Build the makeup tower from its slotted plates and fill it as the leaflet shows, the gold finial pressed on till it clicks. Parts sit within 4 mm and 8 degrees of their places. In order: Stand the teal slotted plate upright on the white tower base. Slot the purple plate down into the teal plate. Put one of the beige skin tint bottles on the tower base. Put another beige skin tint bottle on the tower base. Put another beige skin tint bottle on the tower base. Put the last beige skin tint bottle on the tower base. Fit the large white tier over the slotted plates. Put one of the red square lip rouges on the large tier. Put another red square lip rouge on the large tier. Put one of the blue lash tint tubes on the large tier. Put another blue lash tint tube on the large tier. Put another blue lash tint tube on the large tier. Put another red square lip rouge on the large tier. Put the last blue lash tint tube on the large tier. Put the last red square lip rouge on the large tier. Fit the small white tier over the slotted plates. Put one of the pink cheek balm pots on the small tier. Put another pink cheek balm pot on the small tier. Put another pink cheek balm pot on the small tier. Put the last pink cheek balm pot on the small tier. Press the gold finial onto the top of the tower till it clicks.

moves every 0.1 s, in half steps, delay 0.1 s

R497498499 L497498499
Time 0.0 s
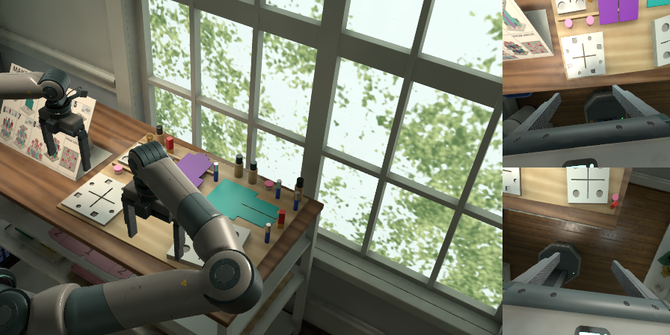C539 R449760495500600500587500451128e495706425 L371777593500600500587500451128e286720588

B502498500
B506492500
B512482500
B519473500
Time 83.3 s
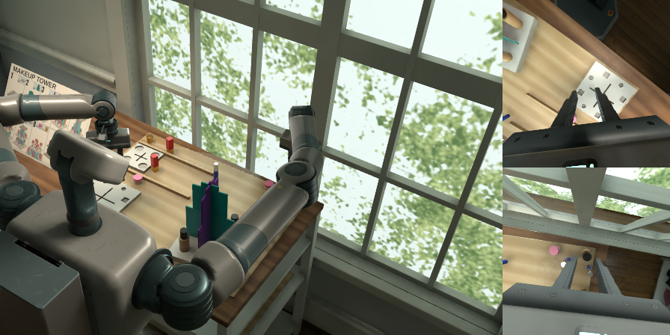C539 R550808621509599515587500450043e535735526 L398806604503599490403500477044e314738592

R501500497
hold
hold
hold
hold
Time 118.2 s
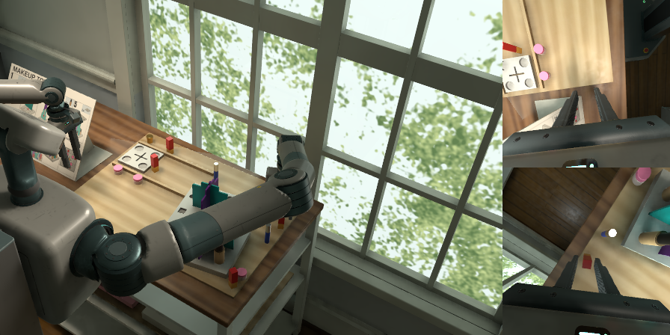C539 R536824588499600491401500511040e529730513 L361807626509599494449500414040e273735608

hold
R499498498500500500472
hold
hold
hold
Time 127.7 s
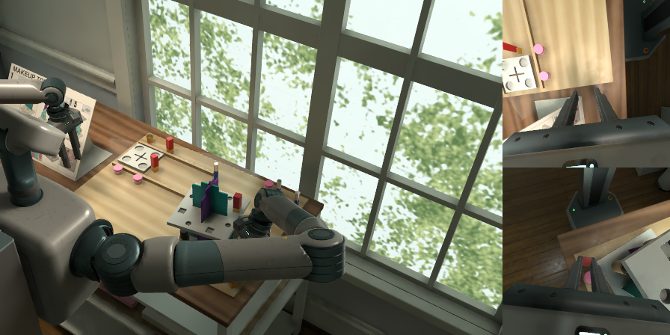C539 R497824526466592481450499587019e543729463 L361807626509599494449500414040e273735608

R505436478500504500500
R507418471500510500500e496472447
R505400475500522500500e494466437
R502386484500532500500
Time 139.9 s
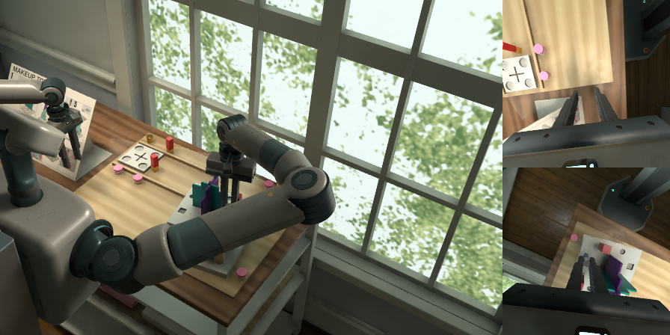C539 R492782550498600492404500526015e536704482 L361807626509599494449500414040e273735608

R501508497
R501508497
R499506498
hold
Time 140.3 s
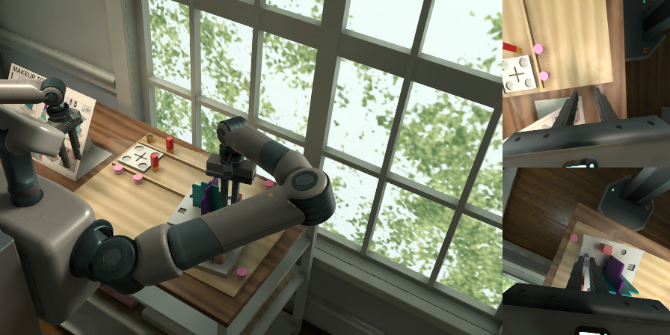C539 R492784550498600492404500526015e536704482 L361807626509599494449500414040e273735608

hold
R499500498500500500521
hold
hold
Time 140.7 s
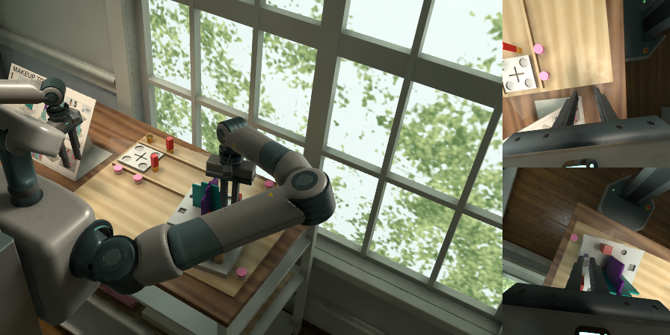C539 R492784550498600492404500526032e536705483 L361807626509599495449500414040e273735608

hold
R501494497
R500476500
R501452502
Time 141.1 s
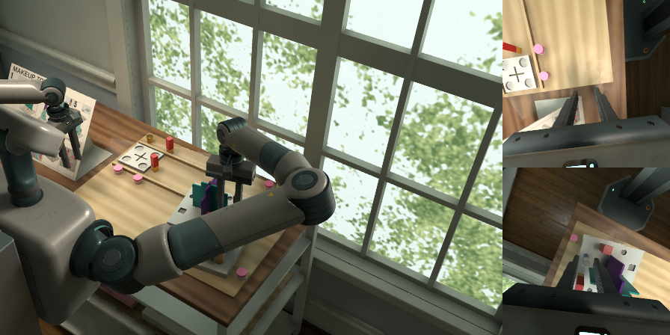C539 R492784550498600492404500526036e536705483 L361807626509599494449500414040e273735608

R502422503500496500500
R504406507500490500500e484458498
R524414525500476500500e483466511
R546434548500462500500e484480527
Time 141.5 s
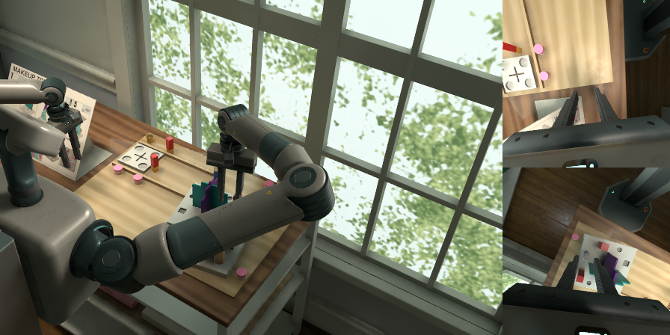C539 R493773551498600492403500524036e535701482 L361807626509599494449500414040e273735608

R570460573500454500500e486498548
R586478590500448500500
R594490599500448500500
R599496602502446499500
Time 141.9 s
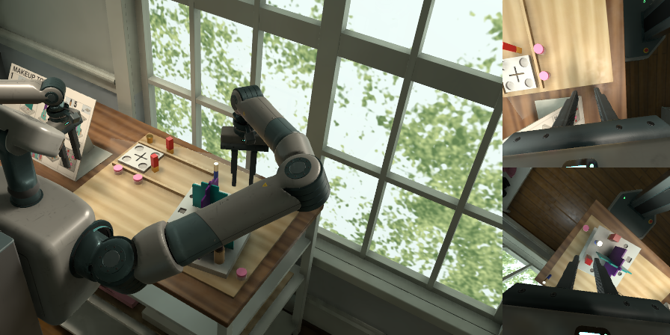C539 R503766563499600491400499499036e532699487 L361807626509599495449500414040e273736608

R602500603502448499500
R603500605502446499500e474524587
R603500605501446497500e465520593
R601500606502446496500e458520600
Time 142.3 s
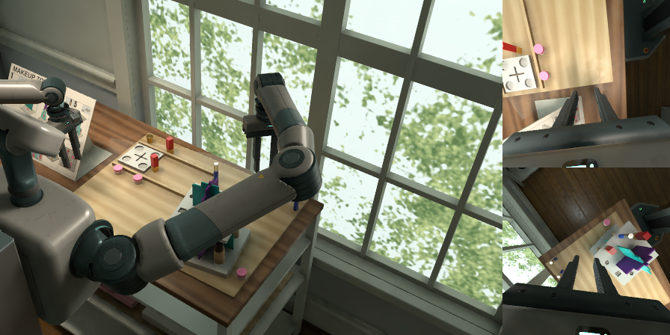C539 R519766579501600491405498470036e530702499 L361807626509599495449500414040e273736608

R600502604502448496500e451526607
R599506602502448496500e441534613
R592516595503446498500e436538614
R582530585503446498500e434548613
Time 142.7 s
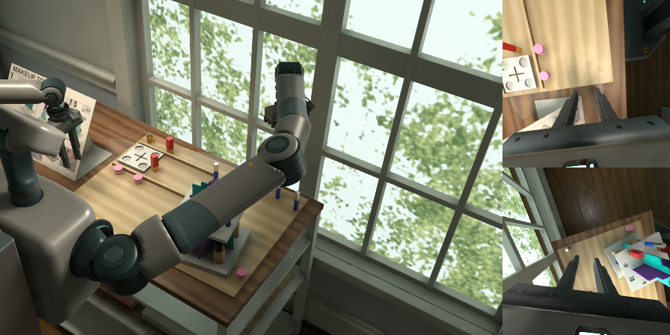C539 R535766596504600492417499444036e523706515 L361807626509599495449500414040e273735608

R567552568501446497500
R554570553502446496500
R539594537502446496500
R527612523502446496500
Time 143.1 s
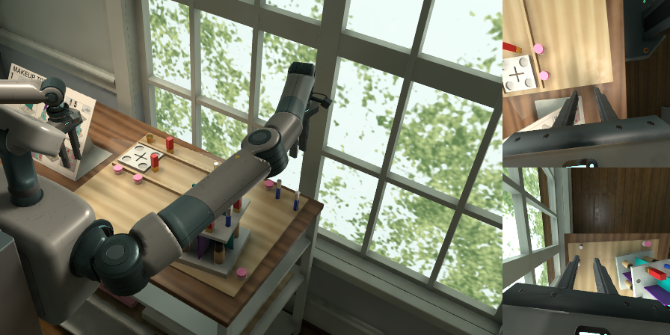C539 R545774608506600494437499423036e513713530 L361807626509599494449500414040e273736608

R515630512501448497500
R507638503502448499500
R502634499502456499500
R502624496502464499500
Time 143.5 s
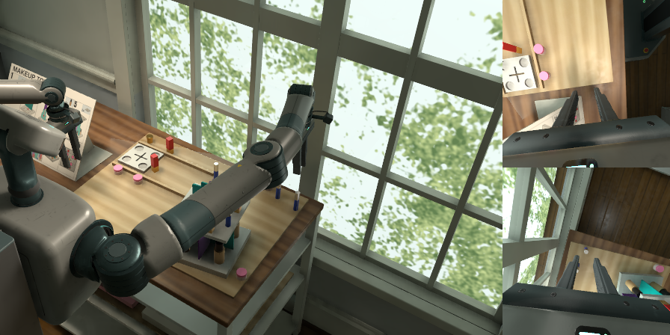C539 R548794610508600496462500408036e514724532 L361807626509599494449500414040e272736608

R502600496500478500500
R502576496500488500500
R502546496
hold
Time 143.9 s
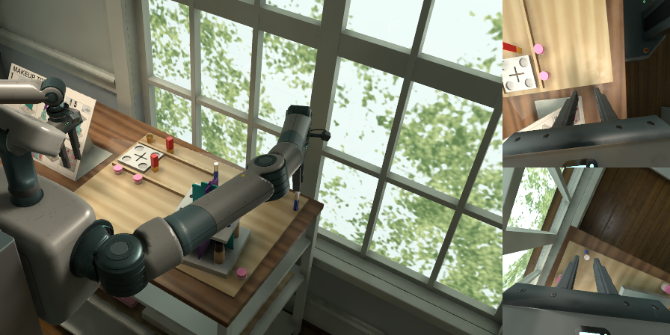C539 R548810610508600497474500404036e516733531 L361807626509599494449500414040e272736608

hold
hold
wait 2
R499510496
R500522493501500502500
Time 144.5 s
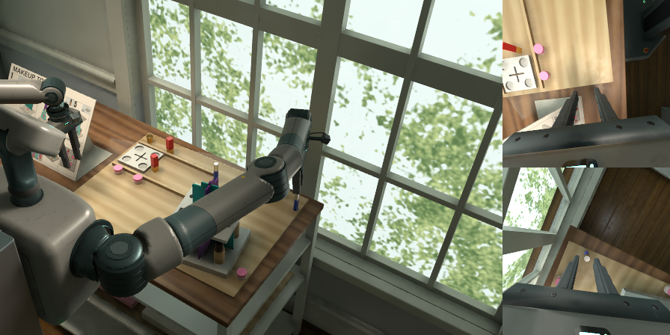C539 R549812610509600498474500403036e517735531 L361807626509599494449500414040e272736608

R500536493
R503542493
R504540495
R502534496
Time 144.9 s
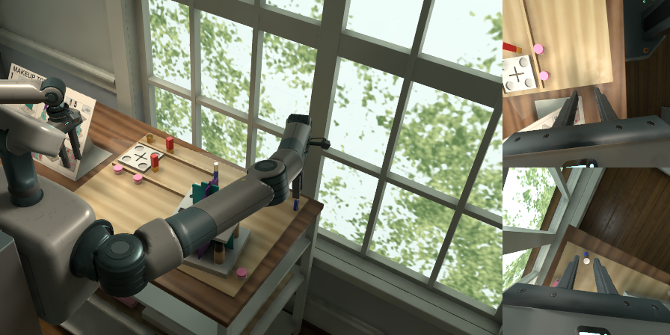C539 R549818610508600498474500403036e517738530 L361807626509599494449500414040e272736608

R502522496
hold
hold
hold
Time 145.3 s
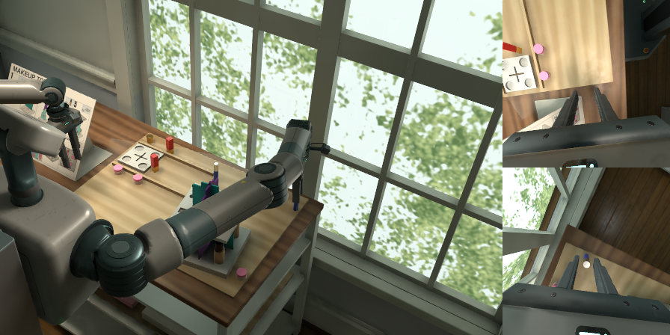C539 R549822610508600498474500403036e516740531 L361807626509599494449500414040e272736608

R498498497
hold
R498498497500500500473
hold
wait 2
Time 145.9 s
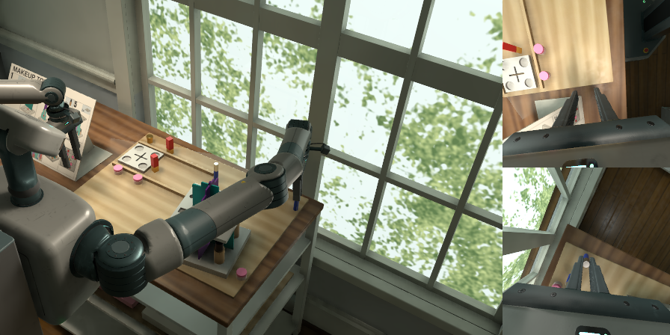C539 R549822610508600498474500403015e516740531 L361807626509599494449500414040e272736608

R498484497
R496462493
R481436486502500499504
R461416473
R435408459
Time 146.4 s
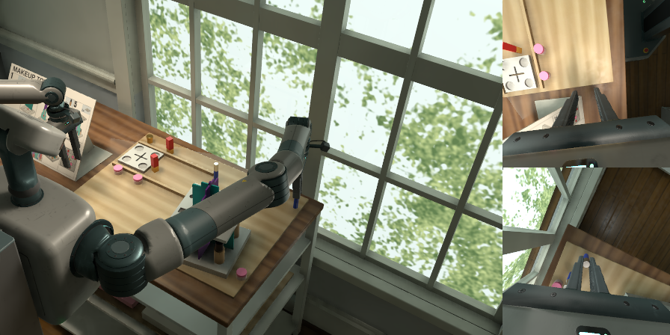C539 R548818609508600498474500403015e518738529 L361807626509599494449500414040e272736608

R413408448e540426437
R397410439e534424439
R389412434
R388414432
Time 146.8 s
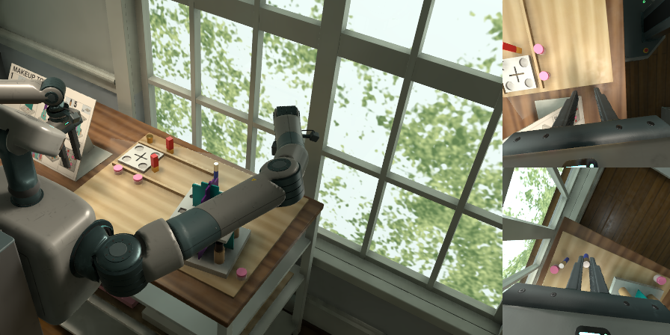C539 R537804603509600499474502403015e525726519 L361807626509599494449500414040e272735608

R388414432
R388414432
R387414434
R388414435
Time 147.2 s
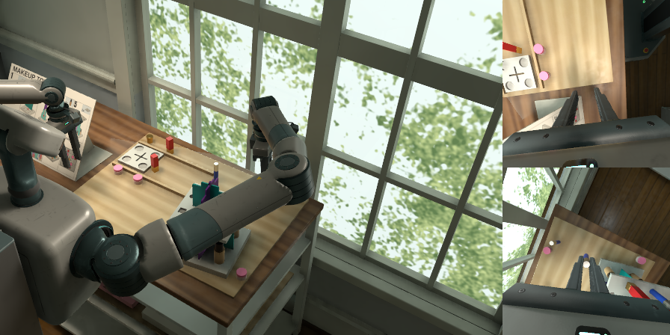C539 R519790593509600499474502403015e528715509 L361807626509599494449500414040e272736608

R388416435
R398430440e491452487
R410456447e491464494
R435488459e494482499
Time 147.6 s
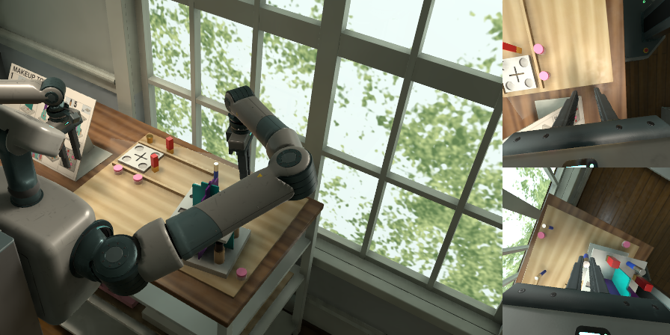C539 R502777583509600499474502403015e528707505 L361807626509599494449500414040e273736608

R460518476
R482532488
R495534496
R501524497
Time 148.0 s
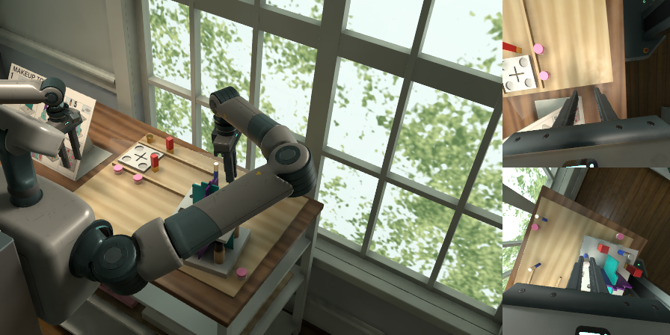C539 R493778578509600498474501403015e528705504 L361807626509599494449500414040e273736608

R501512497
hold
hold
hold
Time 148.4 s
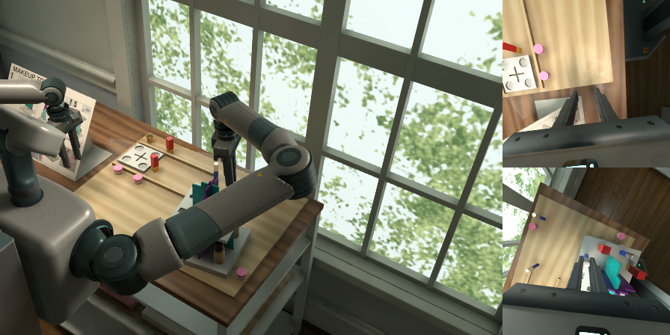C539 R493781578508600498474501403015e528707505 L361807626509599494449500414040e273736608

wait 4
R499500498
R497504499
R497508499
R496510498
R498510497
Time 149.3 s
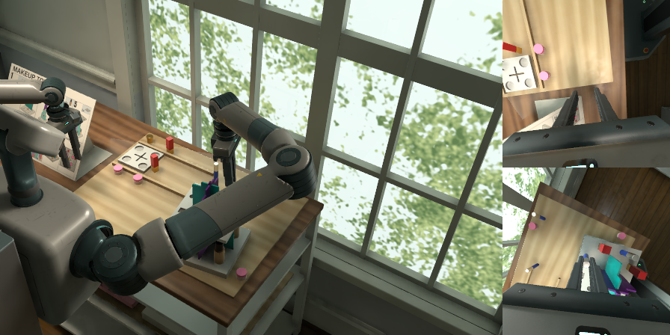C539 R493782579508600498474500403015e528707505 L361807626509599494449500414040e273736608

R501510497
R501510497
R501510497
hold
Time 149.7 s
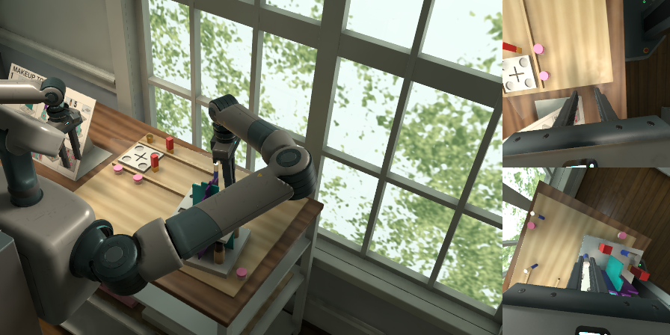C539 R493783579508600498474500403015e529708506 L361807626509599494449500414040e273736608

R501504497
hold
hold
R501500497500500500521
hold
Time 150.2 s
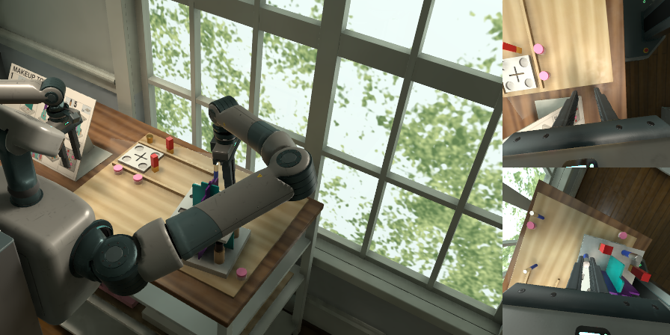C539 R493784579508600498474501403015e529709506 L361807626509599494449500414040e273735608

hold
hold
R499486498
R496464498
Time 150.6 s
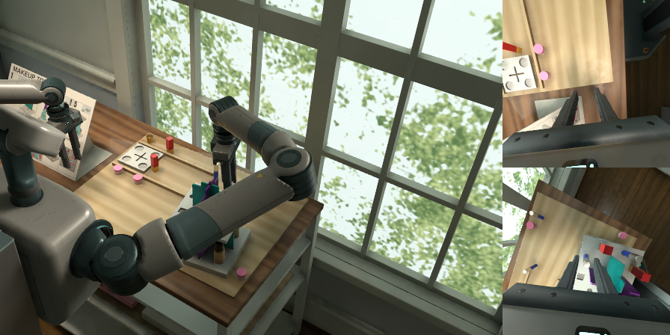C539 R493785579508600498474500403036e529709506 L361807626509599494449500414040e273736608

R502442506500496500500
R512430518500492500500
R536440541500484500500e483480518
R562464569500476500500e482498534
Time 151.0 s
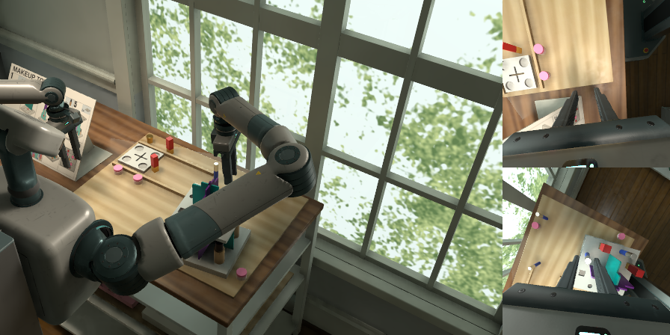C539 R493776580508600498476500403036e528706506 L361807626509599494449500414040e273735608

R586488590500468500500e479514548
R599504602500464500500e475528560
R604512606500462500500e469534569
R605512608502462499500
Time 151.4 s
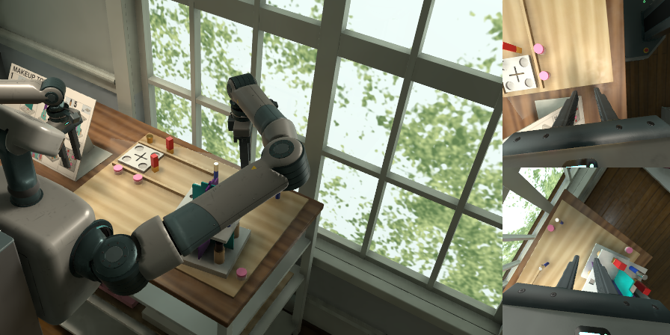C539 R506774594508600499493499400036e525706511 L361807626509599495449500414040e273735608

R604516606502460499500
R600520604503460498500
R594540596503456498500
R585564585502454496500
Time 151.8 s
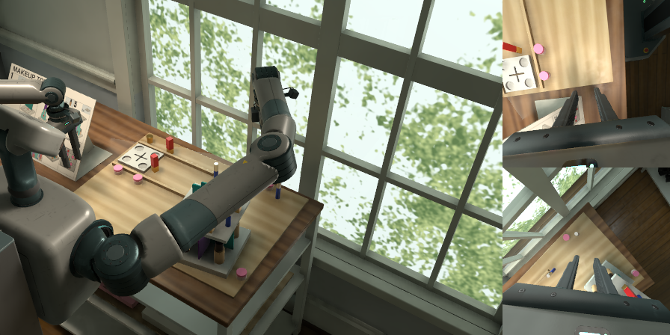C539 R522777612507600501514500401036e518712524 L361807626509599495449500414040e273736608

R567594566501452497500
R543620543501454497500
R523632521502460496500
R512630507503468498500
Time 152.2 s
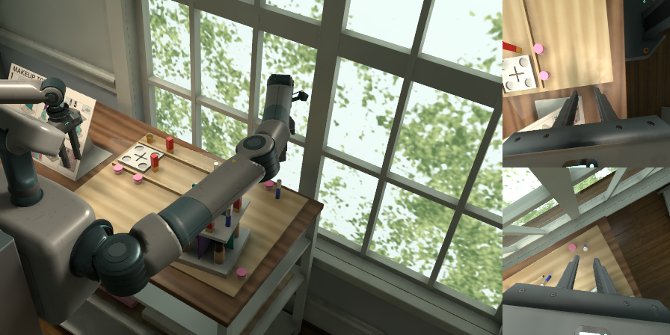C539 R532791622507600502539499408036e510723536 L361807626509599494449500414040e273736608

R507614500503478498500
R504590499
R502564499
R501536497500498500500
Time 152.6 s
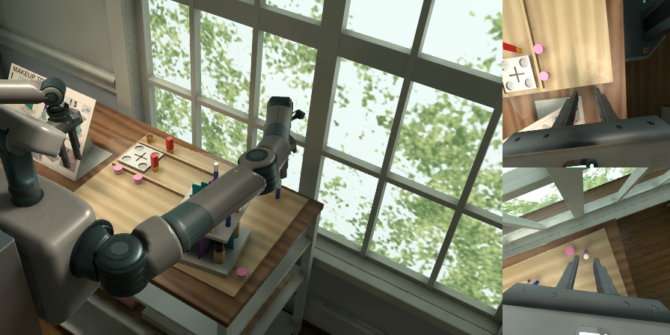C539 R533809623507600504549500413036e511734537 L361807626509599495449500414040e272736608

R501514497
hold
hold
hold
hold
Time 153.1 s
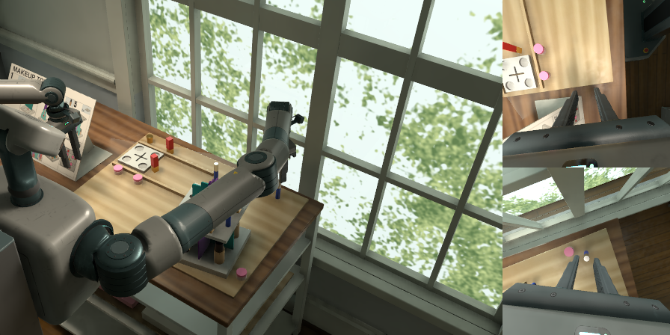C539 R533812623507600504550500413036e510736537 L361807626509599494449500414040e272736608

hold
hold
R498498494
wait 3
R501498497
hold
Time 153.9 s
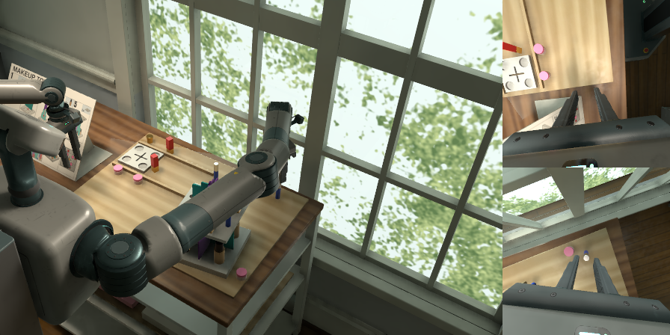C539 R533812623507600504550500413036e511736537 L361807626509599494449500414040e272736608

R501508497
R502526496502500499500
R503544498
R505554497
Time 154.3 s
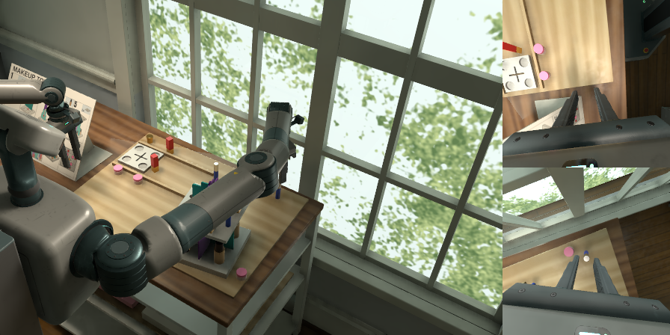C539 R533813623507600504550500413036e510737537 L361807626509599494449500414040e272736608

R503546498
R502530496
hold
R501502497
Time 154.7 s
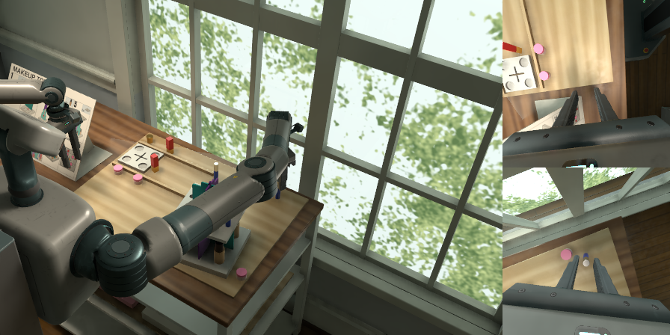C539 R534821623508600504550500413036e510741537 L361807626509599494449500414040e272736608

hold
hold
R501498497500500500473
hold
hold
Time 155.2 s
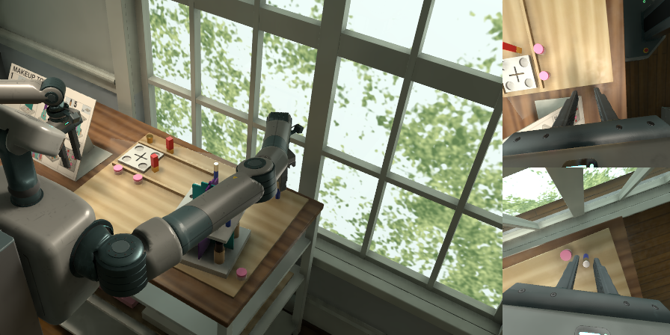C539 R534822623508600504550500413028e510742538 L361807626509599494449500414040e272736608

hold
R499496496
R499476496
R499450496500502500504
R499418496500510500500
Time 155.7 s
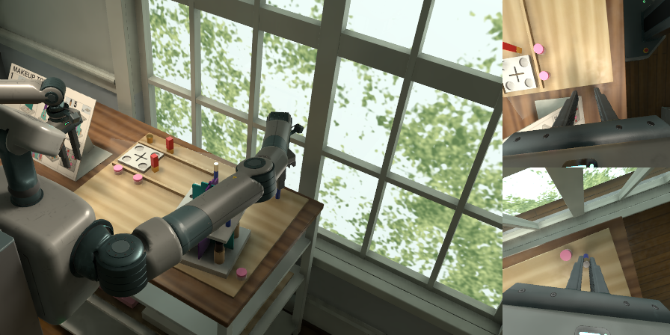C539 R534821623508600504550500413015e510742538 L361807626509599494449500414040e272736608

R498394494500520500500
R487384487500532500500
R474384479500542500500
R451400465500548500500e518430473
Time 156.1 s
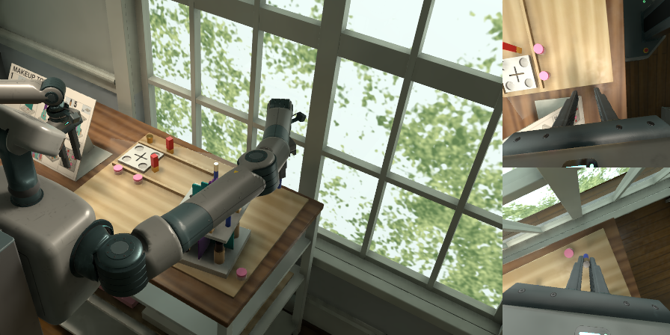C539 R534807623508600504542500409015e511734537 L361807626509599494449500414040e272736608

R432418451500552500500e527432461
R411434439500552500500
R398446429499552503500
R390454424499552503500
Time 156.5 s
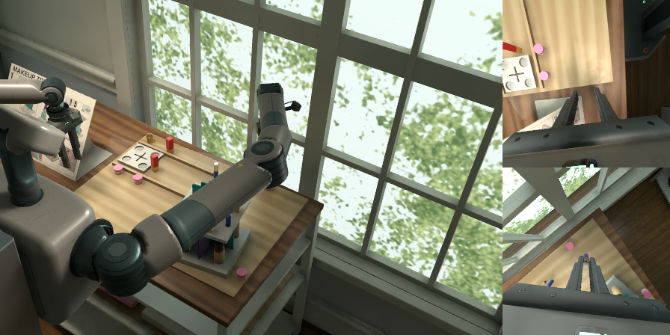C539 R525793617510599502516500401015e515722530 L361807626509599494449500414040e272735608

R385458420499552503500
R383458421499552503500
R380458421499552503500
R382458420498554501500e498454482
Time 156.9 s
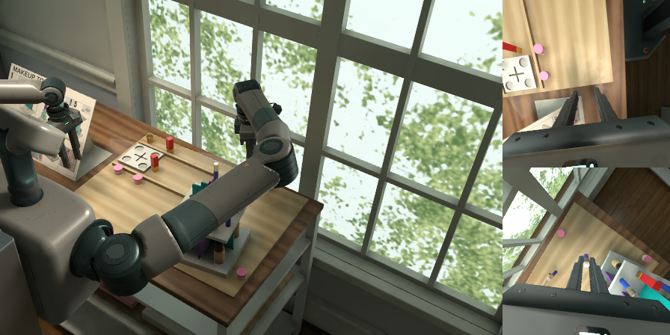C539 R507786606510600500488501401015e520714523 L361807626509599494449500414040e272735608

R383458421498554501500e493452486
R382458422498552501500e487450492
R382458422499552503500e486452493
R382458422499552503500
